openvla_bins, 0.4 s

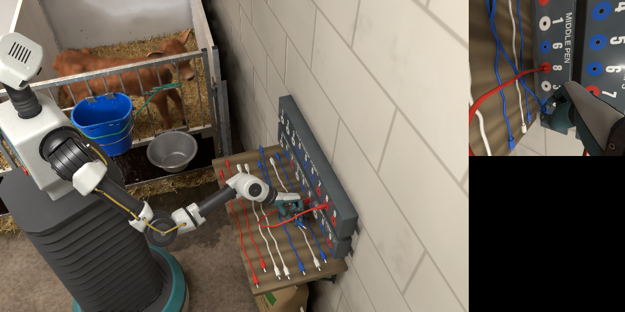R 212 220 1463, 46 87 17, 75 -48 46, 1, tips 15 37 124, 16 61 127, 7 45 62, -10 43 55, -22 42 50. Base. Camera 1350, -5 -67 -74

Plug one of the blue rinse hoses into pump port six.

107 88 113 121 86 91 0 129 132 124 129 125 124 128 128 129 128 128 128 128 128 128 128 128 128
